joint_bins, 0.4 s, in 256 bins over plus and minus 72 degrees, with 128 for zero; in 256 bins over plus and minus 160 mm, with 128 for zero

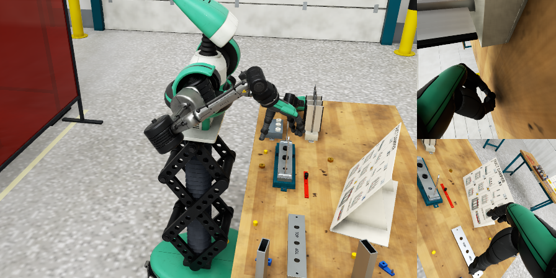R joints 119 106 -81 113 113 -92 -22, 313 -429 382, -2 -1 -100, 82 57 -2, 96, tips 15 -12 123, 21 106 124, 4 106 125, -13 107 122, -28 104 102. L joints -4 42 -7 102 -22 -80 20, 397 532 24, -27 77 -58, -95 -32 1, 5, tips 15 -32 124, 16 -59 125, 7 -45 63, -10 -43 56, -22 -42 51. Torso joints 345. Base. Camera 310 -1621 1012, -16 86 -49, 98 18 0

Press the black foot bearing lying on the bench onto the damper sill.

128 128 128 128 128 128 128 255 128 128 128 128 128 128 128 128 128 128 128 128 128 128 128 128 127 127 127 127 129 129 0 128 128 128 128 128 128 128 128 128 128 128 128 128 128 128 128 128 128 128
